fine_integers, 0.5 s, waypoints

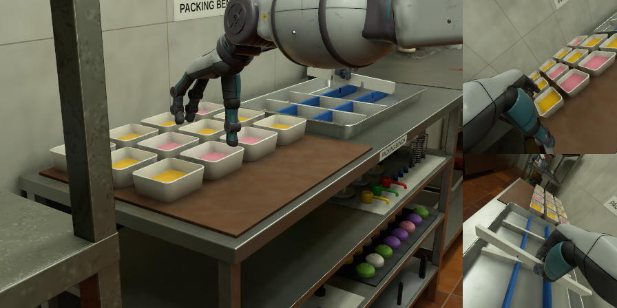R 743 -360 120, 3 2 -100, 24 97 3, 5, tips 22 45 152, 30 70 154, 6 70 154. L 622 535 178, 13 -1 -99, -97 19 -13, 111, tips 21 8 153, 30 -123 155, 5 -124 154. Base. Camera -26 1367 479, 55 -77 -32, -81 -58 0
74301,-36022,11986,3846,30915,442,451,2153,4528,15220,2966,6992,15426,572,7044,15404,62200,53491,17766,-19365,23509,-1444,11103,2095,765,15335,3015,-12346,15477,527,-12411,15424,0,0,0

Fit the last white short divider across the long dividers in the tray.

76406,-47131,11785,353,31493,-195,0,2342,6340,14541,2915,5540,14849,618,6302,15051,62214,53507,17772,-19375,23526,-1452,11103,2095,765,15335,3015,-12346,15477,527,-12412,15425,0,-6,-1
